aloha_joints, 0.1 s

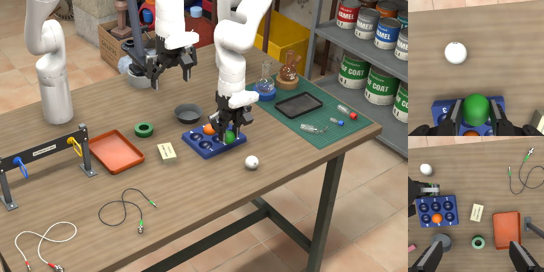R joints 5 23 -35 88 13 74 139, 444 -119 279, 0 0 -100, 0 -100 0, 85. L joints 8 54 -49 81 43 64 116, 514 30 97, 0 0 -100, 0 -100 0, 37. Camera 1599 -734 1096, -67 42 -61, 52 86 2
[0.147, 0.940, -0.856, 1.417, 0.744, 1.125, 2.020, 0.43, 0.082, 0.401, -0.607, 1.528, 0.234, 1.286, 2.424, 1.00]

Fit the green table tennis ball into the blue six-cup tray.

[0.077, 0.866, -0.872, 1.594, 0.740, 1.044, 1.975, 0.42, 0.083, 0.401, -0.607, 1.528, 0.234, 1.286, 2.423, 1.00]
